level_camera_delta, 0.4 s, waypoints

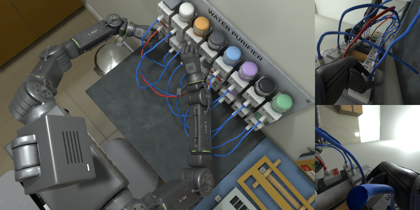R 112 976 485, 8 34 94, -44 -83 34, 1, tips 19 31 104, 13 51 104, 6 38 52, -9 36 47, -18 35 43. L 2 1138 597, 73 67 14, -63 58 52, 2, tips 14 -28 104, 14 -48 105, 5 -37 53, -9 -36 47, -19 -35 43. Base. Camera 1286, 0 97 26, 100 0 0

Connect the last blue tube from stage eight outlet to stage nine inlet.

R501504502493507507499t498533481i507469483m500500500r500500500l500500500 L508501510503507497498t504468483i505530482m500500501r500500500l501500500 B500500500
